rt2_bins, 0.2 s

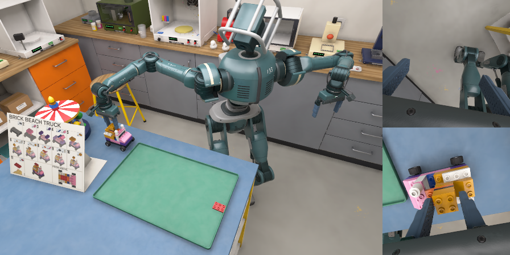R -22 -698 121, 1 1 -100, -65 -76 -1, 40. L 249 328 148, 0 1 -100, 0 -100 -1, 110. Base. Camera 1003 -520 906, -74 17 -66, 26 96 -5

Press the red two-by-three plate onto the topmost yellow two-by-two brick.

0 128 128 129 128 128 128 161 128 128 128 128 128 128 0 128 128 128
